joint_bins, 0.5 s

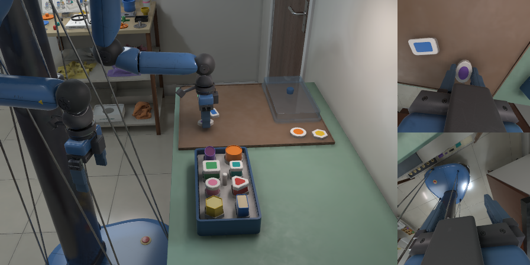R joints 4 -49 142 0 -93 -4, 151 -221 166, 0 0 -100, 0 -100 0, 94. L joints 13 -15 101 0 -87 5, 333 274 37, 0 0 -100, 30 -95 0, 37. Torso joints 812. Base. Camera 607 -883 793, -21 80 -56, 97 23 -3

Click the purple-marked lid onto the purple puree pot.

128 128 128 128 128 128 255 94 130 138 127 117 98 71 128 128 128 128
